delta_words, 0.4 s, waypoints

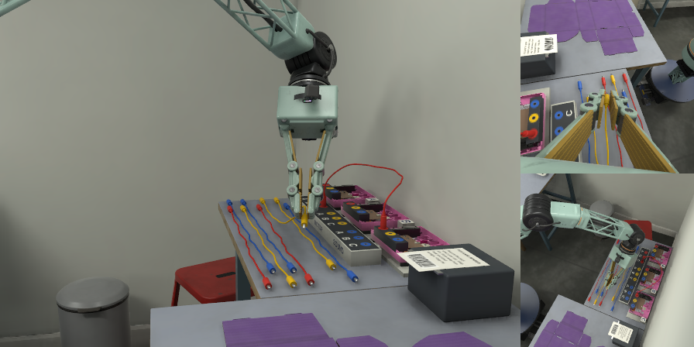R 82 273 973, -7 79 -61, -99 2 14, 10. Base. Camera 385, 0 21 98, 100 0 0

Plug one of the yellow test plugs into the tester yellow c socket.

R left 1 up 34 away 26 tipaway 23 cw 22 tipright 8 close 10 B500500500
